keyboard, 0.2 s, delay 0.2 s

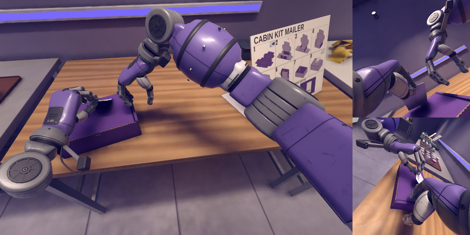R -115 325 346, 7 100 -6, -100 7 1, 47, tips 15 15 124, 21 78 125, 4 77 125, -12 79 122. L -236 298 318, 8 57 82, 2 82 -57, 0, tips 15 -40 124, 21 -52 125, 4 -51 124, -13 -47 121. Base. Head 0 49. Camera 450, 0 76 65, 100 0 0

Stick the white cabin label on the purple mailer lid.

R> a2 f13 w1 x1 L> d3 f17 s7 k5 l1
